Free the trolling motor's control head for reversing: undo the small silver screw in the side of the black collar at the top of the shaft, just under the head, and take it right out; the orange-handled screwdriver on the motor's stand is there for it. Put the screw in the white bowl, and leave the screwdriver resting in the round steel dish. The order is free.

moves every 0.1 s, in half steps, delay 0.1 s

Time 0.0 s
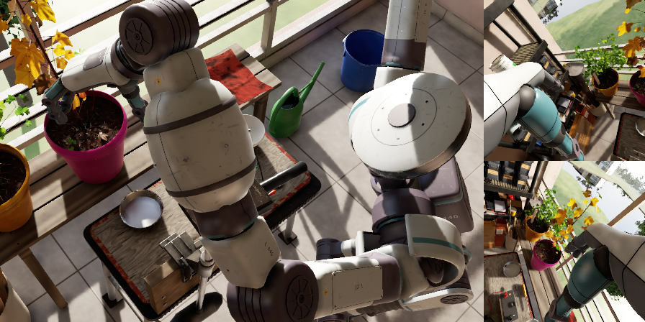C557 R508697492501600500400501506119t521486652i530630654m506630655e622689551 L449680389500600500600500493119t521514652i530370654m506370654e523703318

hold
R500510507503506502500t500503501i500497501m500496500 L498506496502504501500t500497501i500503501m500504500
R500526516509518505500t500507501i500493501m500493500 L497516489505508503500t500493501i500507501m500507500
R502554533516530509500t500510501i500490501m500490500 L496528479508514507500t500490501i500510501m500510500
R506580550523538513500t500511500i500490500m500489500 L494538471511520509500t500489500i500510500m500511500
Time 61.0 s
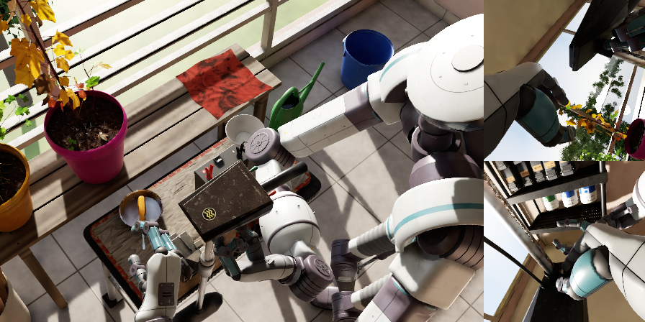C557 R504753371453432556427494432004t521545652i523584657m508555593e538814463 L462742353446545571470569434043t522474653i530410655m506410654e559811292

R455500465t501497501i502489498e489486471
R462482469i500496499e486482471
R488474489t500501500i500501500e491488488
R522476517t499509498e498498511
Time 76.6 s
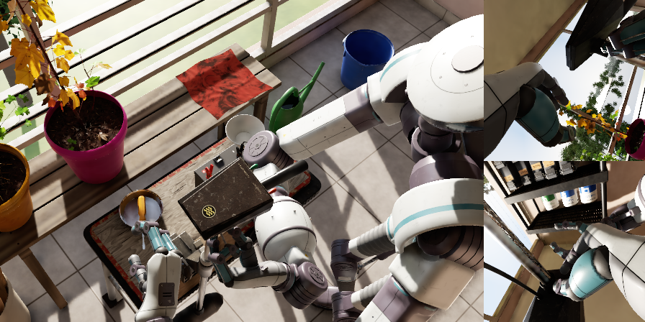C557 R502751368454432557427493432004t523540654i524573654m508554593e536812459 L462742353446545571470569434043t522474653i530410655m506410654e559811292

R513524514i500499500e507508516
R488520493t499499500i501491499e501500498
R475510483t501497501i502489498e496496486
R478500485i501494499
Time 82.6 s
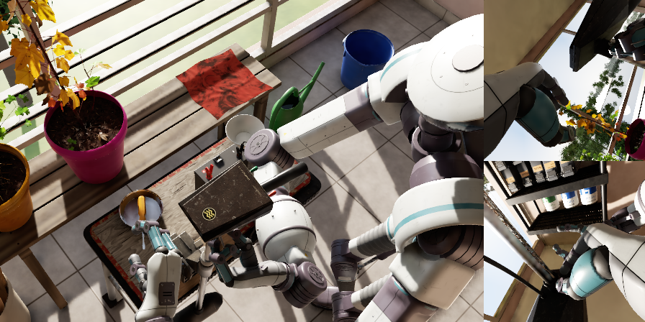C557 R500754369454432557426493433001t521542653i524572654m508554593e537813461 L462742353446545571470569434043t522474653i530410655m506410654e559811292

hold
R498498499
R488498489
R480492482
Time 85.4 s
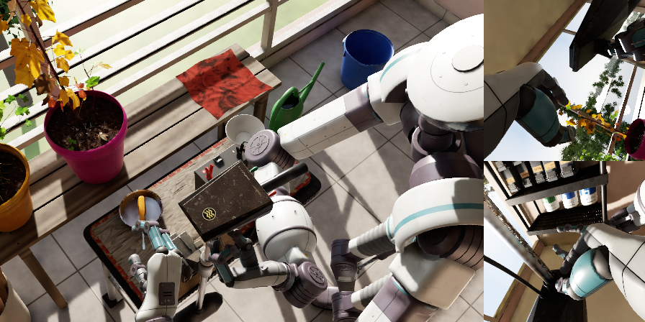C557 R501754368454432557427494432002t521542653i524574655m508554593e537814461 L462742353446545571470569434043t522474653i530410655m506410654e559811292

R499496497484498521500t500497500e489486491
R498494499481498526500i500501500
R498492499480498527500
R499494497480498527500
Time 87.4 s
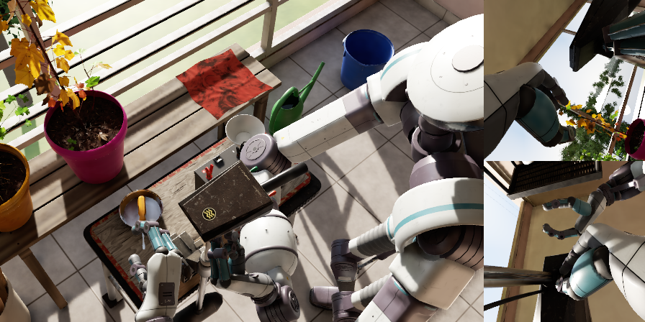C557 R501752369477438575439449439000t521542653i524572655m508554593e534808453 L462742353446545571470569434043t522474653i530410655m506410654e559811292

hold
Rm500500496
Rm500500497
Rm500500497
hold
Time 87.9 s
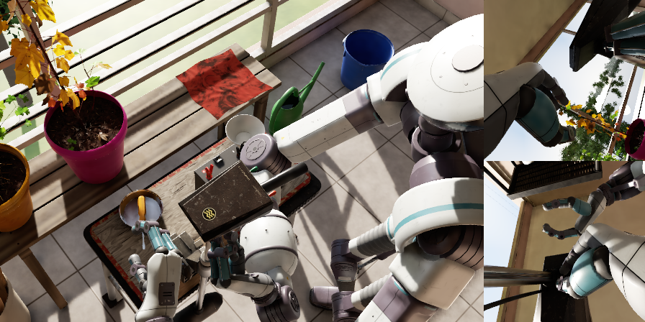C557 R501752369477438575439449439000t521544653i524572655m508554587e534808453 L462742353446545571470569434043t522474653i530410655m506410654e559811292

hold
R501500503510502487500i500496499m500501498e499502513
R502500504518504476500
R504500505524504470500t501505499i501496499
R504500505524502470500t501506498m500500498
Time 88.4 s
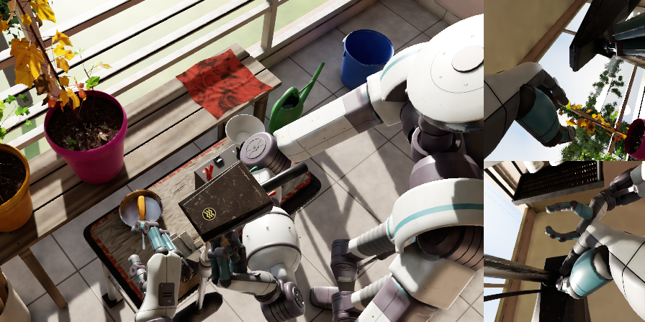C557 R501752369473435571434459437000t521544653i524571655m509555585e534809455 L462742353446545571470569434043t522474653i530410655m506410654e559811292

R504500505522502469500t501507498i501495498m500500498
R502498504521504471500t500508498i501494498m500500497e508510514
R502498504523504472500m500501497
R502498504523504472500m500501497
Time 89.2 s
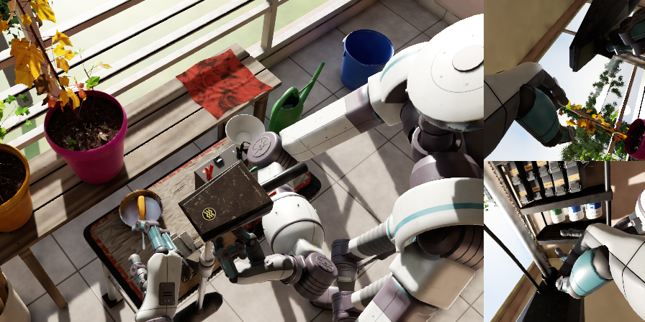C557 R502752369445433550425513436000t522544653i525571655m509556580e539816460 L462742353446545571470569434043t522474653i530410655m506410654e559811292

hold
Rt500506499i500496499m500500499
Rt500502500i500499500
Rt500499500i500501500m500500501
Rm500500501
Ri500501500
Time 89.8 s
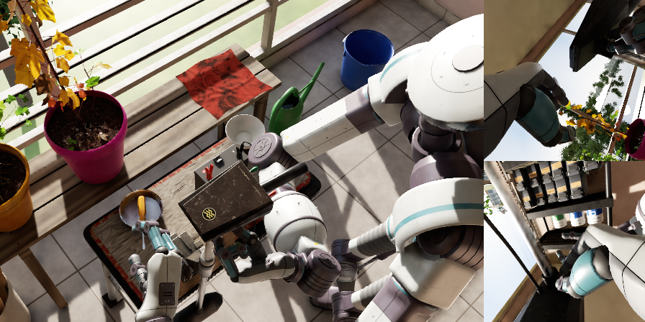C557 R502752369444434549425516436001t522543654i524572655m509556580e540816460 L462742353446545571470569434043t522474653i530410655m506410654e559811292

Rt500499500i500501500
Rt500497500i500503500
Rt500495500i499504500
Rt500495500
Rt500495500i500502500
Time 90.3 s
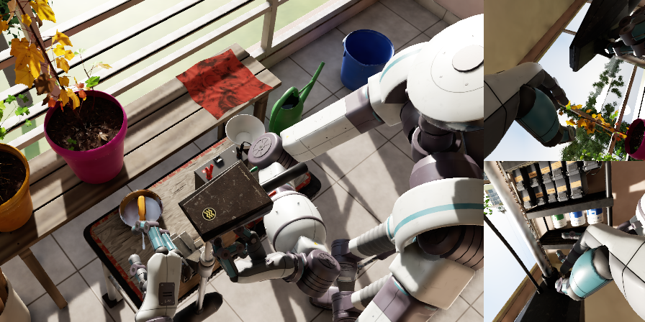C557 R502752369444434549425516436004t522541653i524575655m509556580e540816460 L462742353446545571470569434043t522474653i530410655m506410654e559811292

hold
R500498500496500507500e493492500
R498498499490498513500t499497500e492490502
R497500498484496521500t498497500
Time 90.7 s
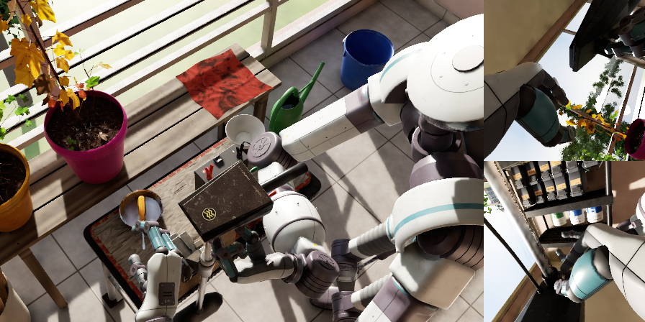C557 R502752369445433550425514436007t523539653i524577655m509556580e539815460 L462742353446545571470569434043t522474653i530410655m506410654e559811292

R498500496480496527500
R498500496478498531500
R498500496476496530500t500501500m500498504e487486490
R496502495476496530500t500502500i499501500m500499504
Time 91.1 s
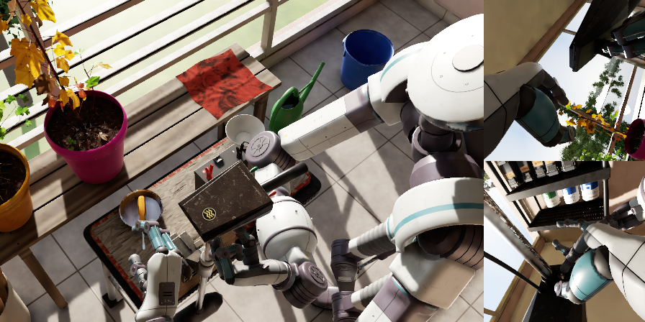C557 R501752369458432560426487434010t521536653i524577655m509556580e538814459 L462742353446545571470569434043t522474653i530410655m506410654e559811292

R496500495478496531500m500497506
R498500496479496529500m500500508
R497498498479496529500m500500507
R497498498481498526500m500502504e487480479
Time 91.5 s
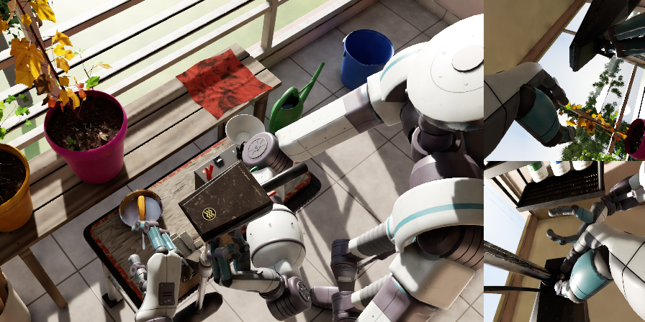C557 R501752369471435570434461436007t521538653i523578655m509553589e535811456 L462742353446545571470569434043t522474653i530410655m506410654e559811292

R498498496483498522500m500500503
R498500496488498516500m500500502
R498500499491498511500
R500498500494500506500
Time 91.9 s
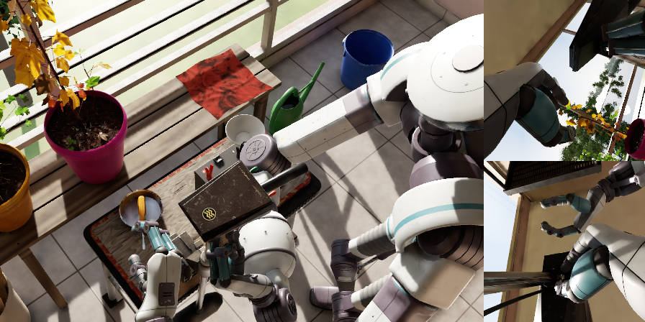C557 R501752369480439577442444441008t521538653i523578655m509554592e533807452 L462742353446545571470569434043t522474653i530410655m506410654e559811292

hold
R500500500500500500500
Ri500498500
Rt500504500i501495500
hold
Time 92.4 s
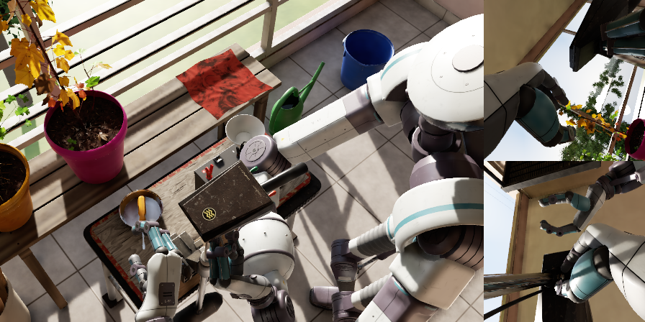C557 R501751369481440578443442442008t521538653i523578655m509554593e533807451 L462742353446545571470569434043t522474653i530410655m506410654e559811292

Ri501495500
Rt500503500i500495500
Rt500503500i500495500
Rt500503501i500500499
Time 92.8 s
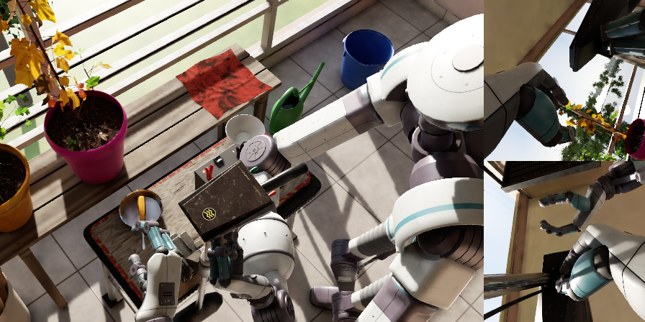C557 R501751369481440578443442441001t522542653i524572655m509554593e533807451 L462742353446545571470569434043t522474653i530410655m506410654e559811292

Rt500501500i501497499
Rt500504498i501493498m500500498
Rt500506498i501491498m500499496
hold
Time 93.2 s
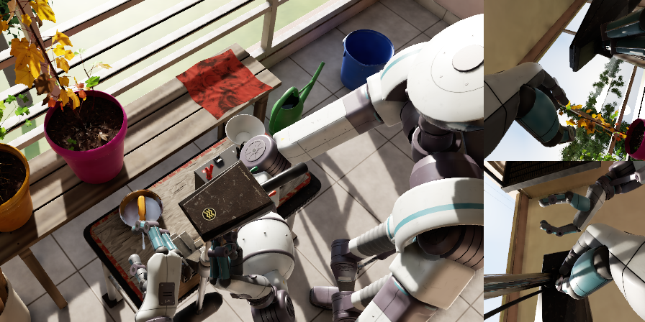C557 R501751369481440578443442441000t522543653i524571655m509554592e533807451 L462742353446545571470569434043t522474653i530410655m506410654e559811292

Ri501491497m500500496
Rt501506498m500500496
Ri501492498m500500496
Rm500500496
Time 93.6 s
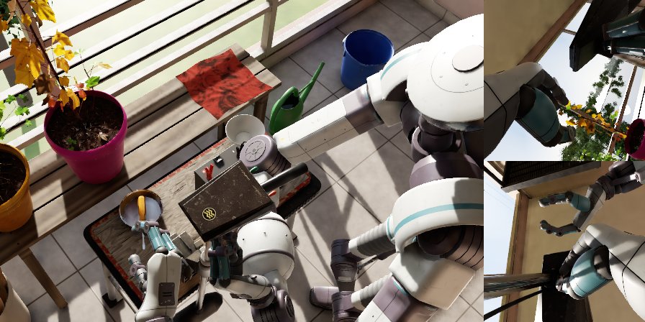C557 R501751369481440578443442441000t521543653i524570655m509554586e533807451 L462742353446545571470569434043t522474653i530410655m506410654e559811292

R502500501501500498500
R502502501509502489500m500500496
R502502504518504476500
R504502505523504472500
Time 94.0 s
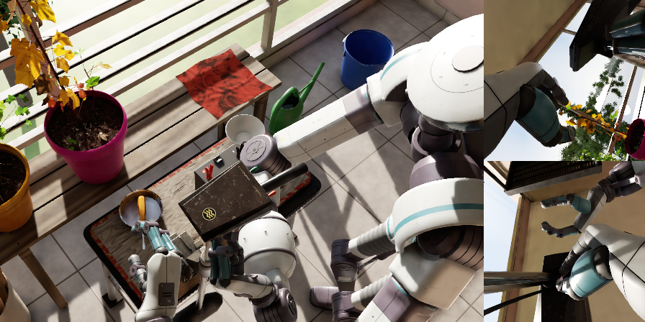C557 R501751369478438575439448440000t522543653i524570656m509554582e533808452 L462742353446545571470569434043t522474653i530410655m506410654e559811292

R506500506524502470500m500501498e510516527
R504500505522502469500e508514523
R504500505522504469500
R504500505523504472500m500501499
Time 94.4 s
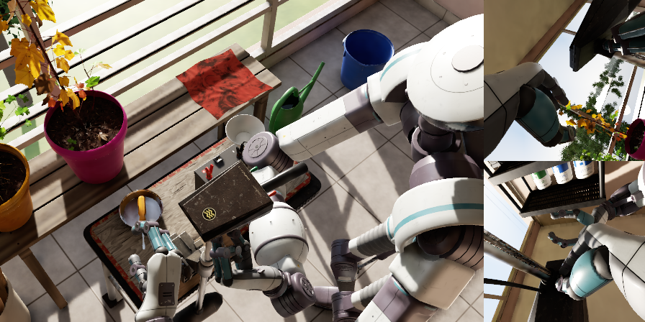C557 R501752369464433565429474434000t522543653i524570656m509555579e536812457 L462742353446545571470569434043t522474653i530410655m506410654e559811292

R504498505523504472500
R504498505521504471500
R504498505522504469500e510508503
R504496505522504469500
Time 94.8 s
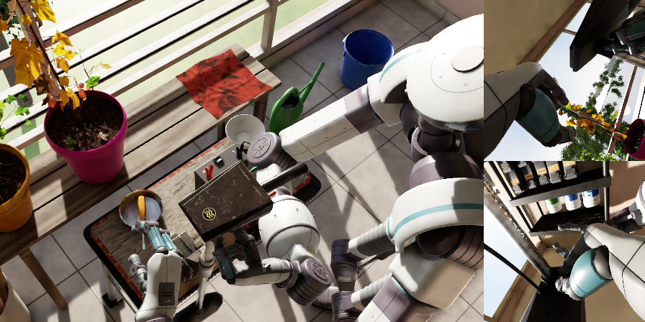C557 R502752369451432555425501434000t522543653i524570656m509556579e539815460 L462742353446545571470569434043t522474653i530410655m506410654e559811292

R504496505520504473500
R502498504513502482500
hold
hold
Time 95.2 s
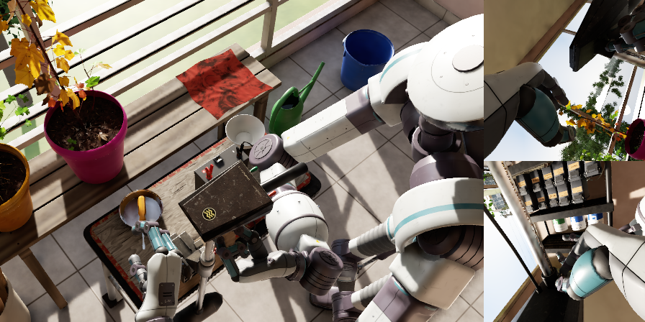C557 R502752369441435547426522437000t522544653i524571656m509556579e541817459 L462742353446545571470569434043t522474653i530410655m506410654e559811292

Rt500504499i501493498
Rt500501500i500498500
Rt500499500i500501500
hold
Rt500498500i500501499
hold
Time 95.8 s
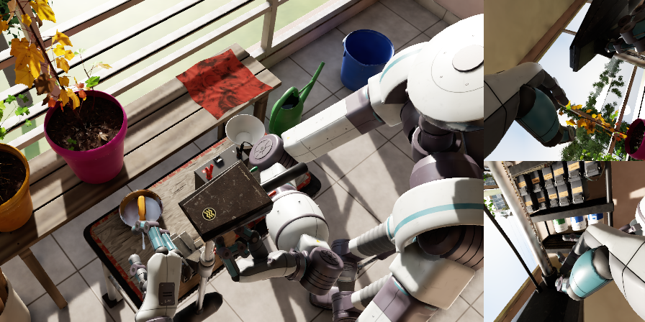C557 R502752369441435548426521437000t523543652i524572656m509556579e541817459 L462742353446545571470569434043t522474653i530410655m506410654e559811292

Rt500495500i500503500
Rt499492501i499507500m500499503
Rt498490501m500500505
Rt497490501i499503499m500499510
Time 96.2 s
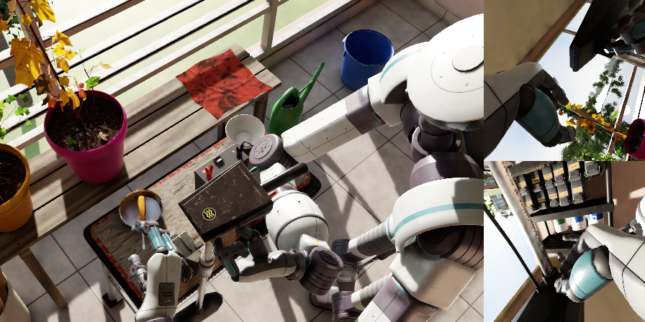C557 R502752369441435548426521437005t523541652i524577655m509555580e541817459 L462742353446545571470569434043t522474653i530410655m506410654e559811292

R500498500499500502500t497490501
R500498500496500507500t496490502i500499500m500501505
R502498501490498513500m500500503
R500498500486498520500t496491502m500500503
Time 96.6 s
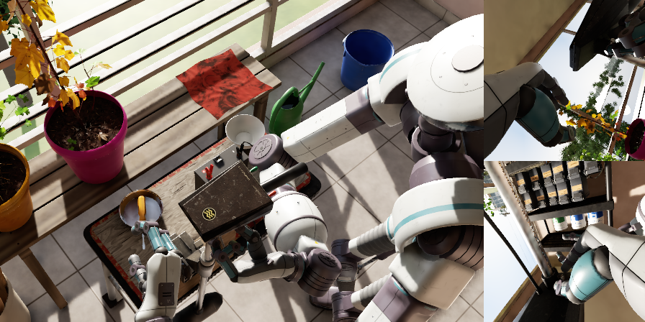C557 R501752369443434549425518436009t523537652i523579655m509555589e541817459 L462742353446545571470569434043t522474653i530410655m506410654e559811292

R499498497481498526500t495491501
R499498497479496529500m500500502
R499498497479496529500t495493501e485486498
R498498499482498527500
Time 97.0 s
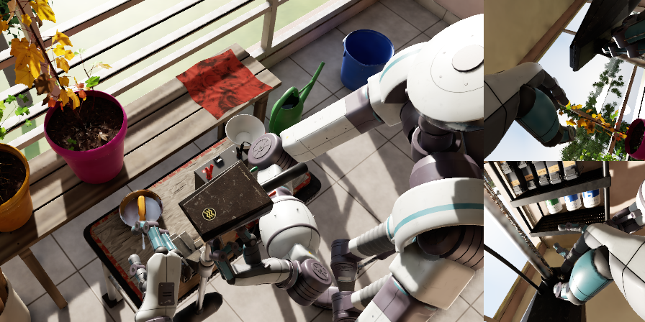C557 R501752369454432557425495434014t521532653i523578655m509554592e540816459 L462742353446545571470569434043t522474653i530410655m506410654e559811292

R499500497485498522500t497497501
R499500497489498515500t498499500
R498500499491498511500t499502500
Rt502506499
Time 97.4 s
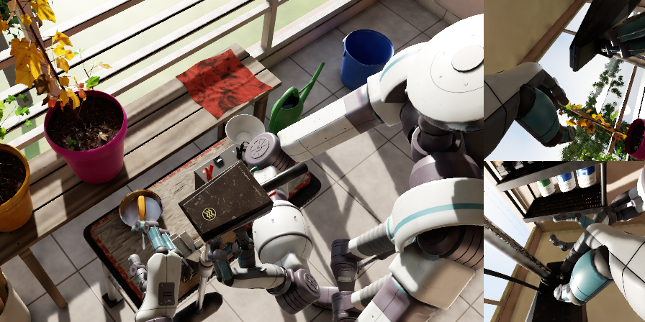C557 R501751369463432564428477434017t518529654i523578655m509554592e537813458 L462742353446545571470569434043t522474653i530410655m506410654e559811292

Rt503507499
Rt503507499
Rt502505500i501495500
Rt501505500i501494500
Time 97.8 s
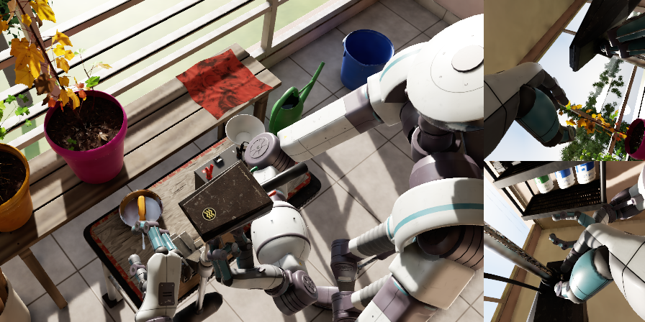C557 R501752369464433565429475434009t521536653i523578655m509554592e537813458 L462742353446545571470569434043t522474653i530410655m506410654e559811292

Rt500505500i501494500
Rt500505500i501494500
Rt500505500i501494500
Rt500505500i500499500
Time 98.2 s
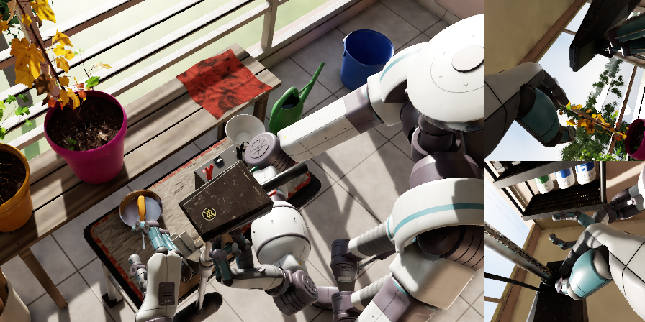C557 R501752369464433565429475434001t522541653i524572656m509554592e537813458 L462742353446545571470569434043t522474653i530410655m506410654e559811292

Rt500503499i500495498
Rt501506498i501492497m500500497
Rt500507497i501491497m500499496
hold
Rm500500496
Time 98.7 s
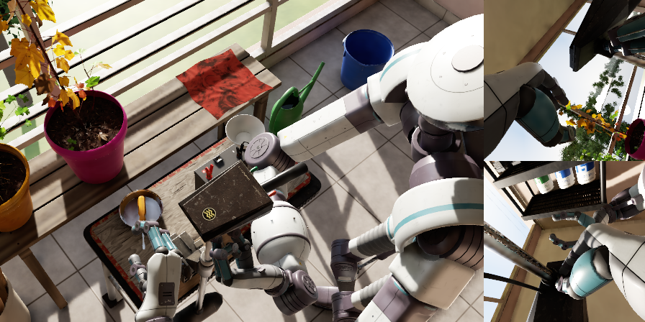C557 R501752369464433565429475434000t521543653i524570655m509554589e537813458 L462742353446545571470569434043t522474653i530410655m506410654e559811292

Rt501506498m500500496
Rm500500496
R502500501506500494500m500500496
R503500502514502483500
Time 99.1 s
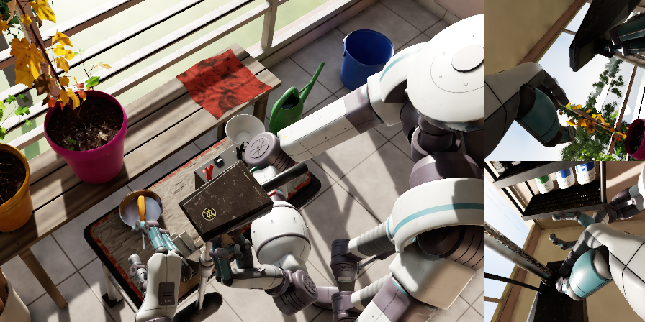C557 R501751369464432564429476434000t521543653i524570655m509554585e537813458 L462742353446545571470569434043t522474653i530410655m506410654e559811292

R505500503520504473500m500500496e511512509
R505500503522504469500
R505498503522504469500
R504498505521504471500m500501498
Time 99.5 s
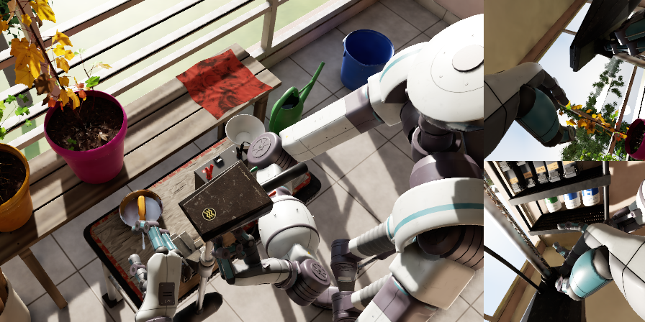C557 R501752369452432555425500434000t522543653i524570655m509554580e539815460 L462742353446545571470569434043t522474653i530410655m506410654e559811292

R503498502517502478500
hold
R502500501502500497500
R500500500
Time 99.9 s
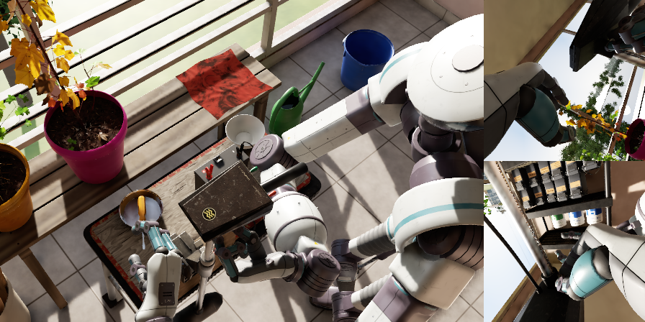C557 R502752369443434549425516436000t522543653i524570655m509555579e541818459 L462742353446545571470569434043t522474653i530410655m506410654e559811292

hold
Rt500503500i501496499
Rt500501500i500501500
Rt500499500
Ri500501500
Rt500499500
Rt500498500i500501500
Rt499495500i499504500
Rt499494500
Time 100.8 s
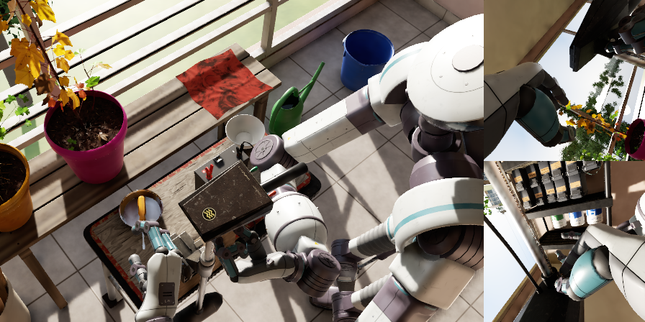C557 R502752369443434549425516436001t523542653i524572656m509555579e541818459 L462742353446545571470569434043t522474653i530410655m506410654e559811292

Rt499494500
Rt499494500
hold
hold
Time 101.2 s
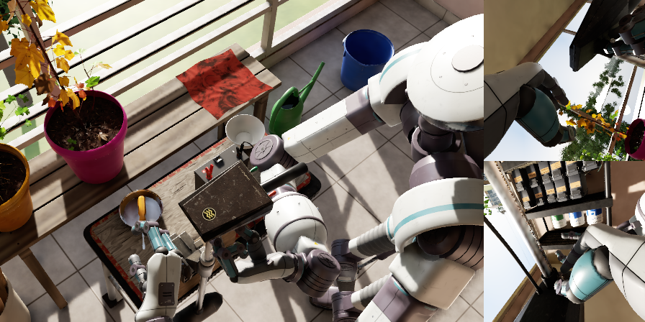C557 R501752369443434549425516436007t523538652i524576656m509555579e541818459 L462742353446545571470569434043t522474653i530410655m506410654e559811292

R502498501498500503500
R500498500492500509500t498496501e492492502
R498500499487500518500
R497500498482498524500
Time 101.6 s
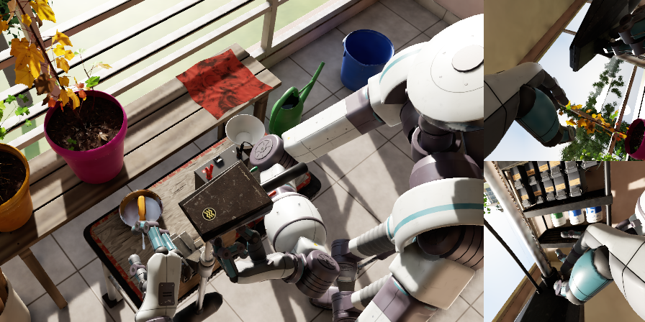C557 R502752369445433551425512435008t523537652i524576656m509555579e541817459 L462742353446545571470569434043t522474653i530410655m506410654e559811292

R497500498479496529500
R498500496478496531500t498499501
R498500496478496531500t499501500i500501499m500500502e485484489
R496500495476496530500t500503500i500502499m500498504
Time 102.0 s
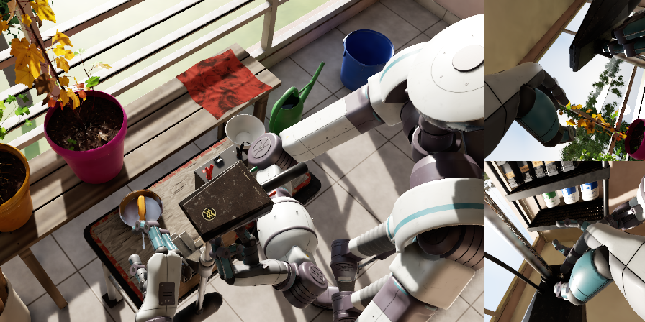C557 R501751369458432560426487434011t522534653i524576656m509555579e539815459 L462742353446545571470569434043t522474653i530410655m506410654e559811292

R496500495476496530500t501504500m500499508
R498500496478496531500m500500506
R497500498480496527500t500502500m500500504
R497500498482498524500m500500503e488482481
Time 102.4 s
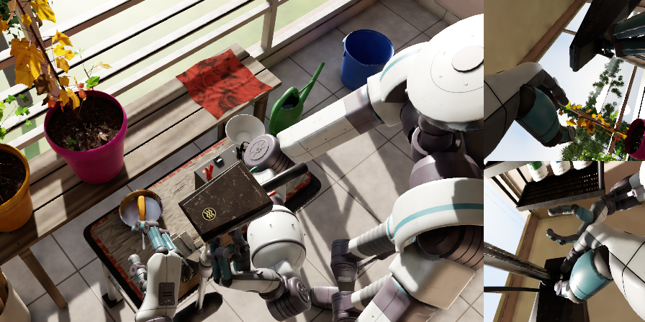C557 R501751369472435571434460437008t522538653i524578655m509554586e536812455 L462742353446545571470569434043t522474653i530410655m506410654e559811292

R497500498485498519500
R497498498489498515500m500500503
R498500499493500508500m500500503
R500500500498500503500
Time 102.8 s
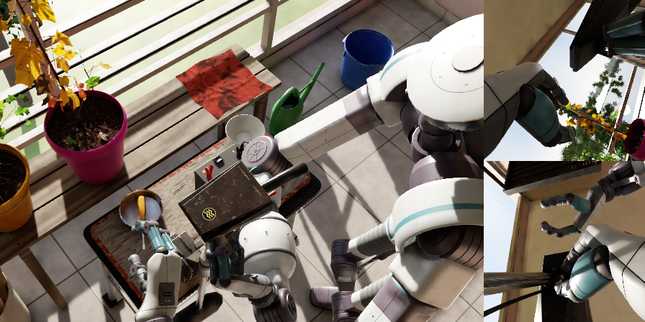C557 R501751369480440577442444441007t522538653i524578655m509554589e534809451 L462742353446545571470569434043t522474653i530410655m506410654e559811292

Rm499501503
hold
Rt500503500i500498500
R500500500t500504500i500496500
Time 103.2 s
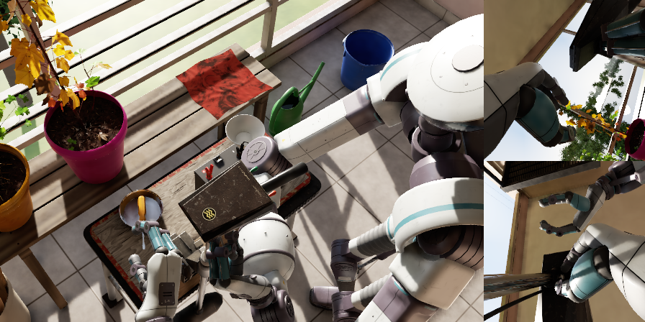C557 R501751369481440578443442441007t522538653i524578655m509554592e534809451 L462742353446545571470569434043t522474653i530410655m506410654e559811292

hold
Rt500504500i501496500
Rt500504500i501496500
Rt499501500i500496500
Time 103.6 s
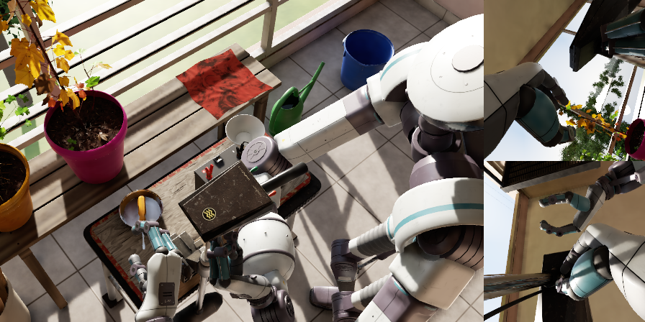C557 R501751369481440578443442441002t522542653i524574655m508554593e534809451 L462742353446545571470569434043t522474653i530410655m506410654e559811292

Rt499499500i500496500
Rt500503499i500498499m500500499
Rt501508498i501495498m501500496
Ri501495498
Rt501508498m500500496
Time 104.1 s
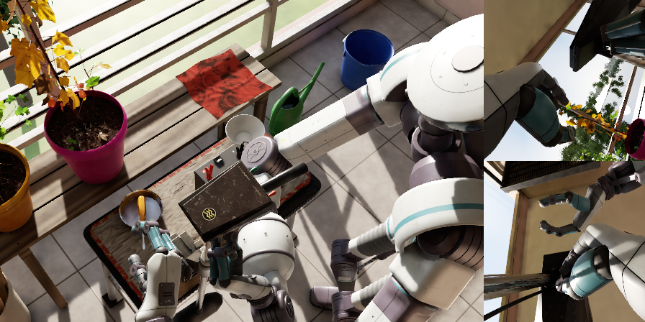C557 R501751369481440578443442441000t521543653i524571655m508555592e534809451 L462742353446545571470569434043t522474653i530410655m506410654e559811292

Rm500500496
Ri501494498m500500496
Rm500500496
Rm500500496
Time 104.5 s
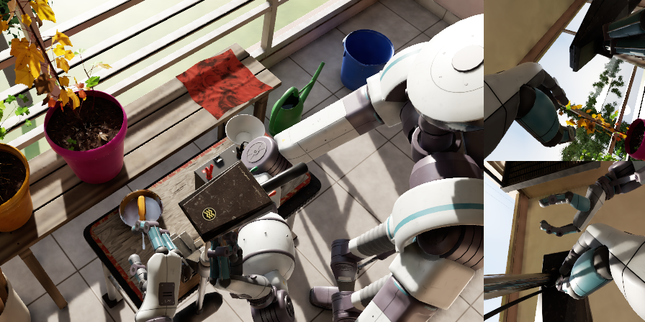C557 R501751369481440578443442441000t522544653i524571655m509555587e534809451 L462742353446545571470569434043t522474653i530410655m506410654e559811292

R502500501504502493500
R503500502514502480500m500500496
R504500505521504471500
R504500505524504470500e509516528
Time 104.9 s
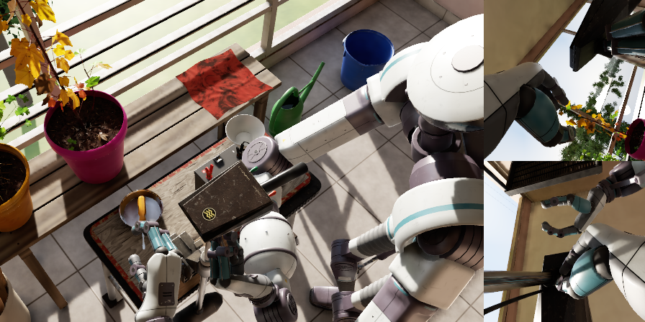C557 R501752369477438575439449440000t522544653i525571654m509555582e535810452 L462742353446545571470569434043t522474653i530410655m506410654e559811292

R502500504524504470500m500501498
R503500502524502470500
R504500505525504468500
R502498504525504468500e511512513
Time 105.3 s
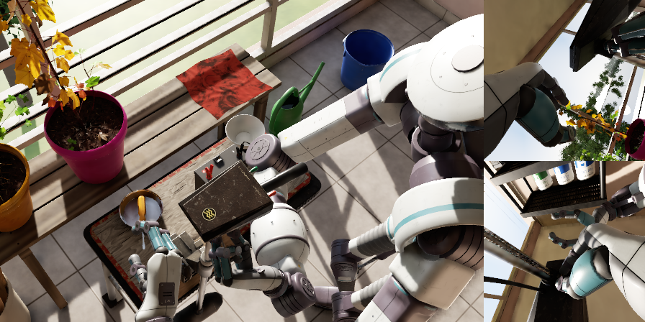C557 R501752369466433566430472435000t522544653i525571654m509555579e538814457 L462742353446545571470569434043t522474653i530410655m506410654e559811292

R502498504522504469500
R502498504522504469500
R502498504522504469500e509510501
R502498504522504469500e486484501
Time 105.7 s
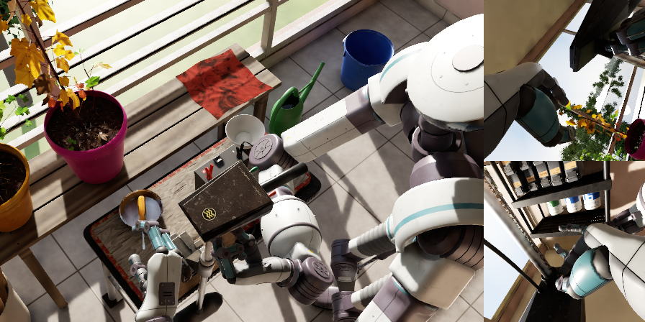C557 R502752369452432555425500434000t522544653i525571654m509556579e541817459 L462742353446545571470569434043t522474653i530410655m506410654e559811292

R501498503518502476500e472470500
hold
R499500502502500497500
hold
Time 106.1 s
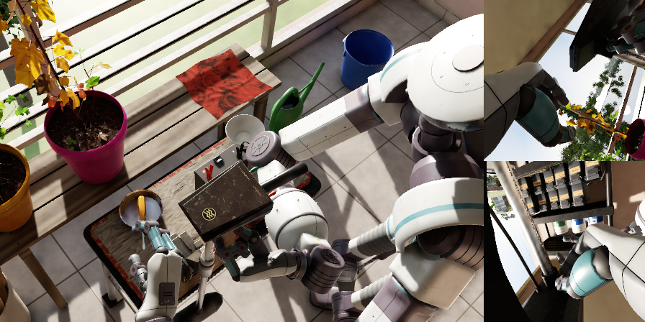C557 R502752369439435546426525437000t523544653i524571654m509556579e538814460 L462742353446545571470569434043t522474653i530410655m506410654e559811292

hold
hold
R499500502504502493500t499506498e490490497
R499500502510502487500e483480497
